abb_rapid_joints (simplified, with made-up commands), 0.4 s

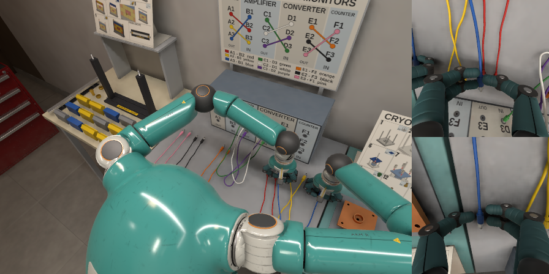R joints 83 94 -68 121 84 -67 -39, 451 -323 1, 12 4 -99, -1 100 4, 18, tips 0 -18 129, 12 16 130, -12 17 131. L joints 130 11 -88 82 96 -80 21, 409 -174 61, 12 3 -99, -24 97 0, 4, tips 0 12 129, 12 -9 130, -12 -10 131. Torso joints 376. Base. Camera -117 -289 868, 52 43 -74, 55 -83 -10
T_ROB_R: MoveAbsJ [83.3,93.5,-68.1,121.4,84.2,-67.4,-38.8], v10, fine, tool0;
T_ROB_R: g_MoveTo 17.7;
T_ROB_R: Set_thumb [0.0,-18.1,129.5];
T_ROB_R: Set_index [11.5,16.4,130.4];
T_ROB_R: Set_middle [-11.5,17.0,130.6];
T_ROB_L: MoveAbsJ [130.5,11.4,-87.7,81.8,95.9,-80.0,21.4], v10, fine, tool0;
T_ROB_L: g_MoveTo 3.6;
T_ROB_L: Set_thumb [0.0,11.5,128.9];
T_ROB_L: Set_index [11.5,-8.8,129.7];
T_ROB_L: Set_middle [-11.5,-9.6,130.6];
Set_torso [375.9];
Set_base [0.0,0.0,0.0];

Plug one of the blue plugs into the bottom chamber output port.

T_ROB_R: MoveAbsJ [83.2,93.4,-68.2,121.4,84.0,-67.3,-38.7], v10, fine, tool0;
T_ROB_R: g_MoveTo 4.0;
T_ROB_R: Set_thumb [0.0,-11.2,129.5];
T_ROB_R: Set_index [11.5,8.7,130.7];
T_ROB_R: Set_middle [-11.5,8.9,130.7];
T_ROB_L: g_MoveTo 0.0;
T_ROB_L: Set_thumb [0.0,-1.0,120.8];
T_ROB_L: Set_index [11.5,1.1,124.3];
T_ROB_L: Set_middle [-11.5,1.6,123.4];
Set_base [0.0,0.1,0.0];
